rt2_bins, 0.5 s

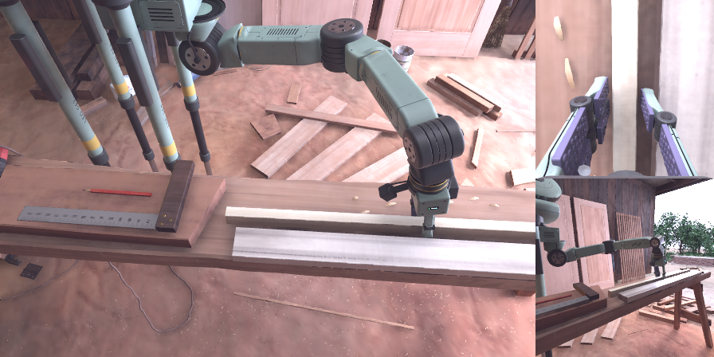R 755 -425 32, 30 1 -95, 1 -100 0, 34. Camera 455 -812 646, -5 61 -79, 100 7 0

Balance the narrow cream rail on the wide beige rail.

0 128 128 127 128 128 128 230
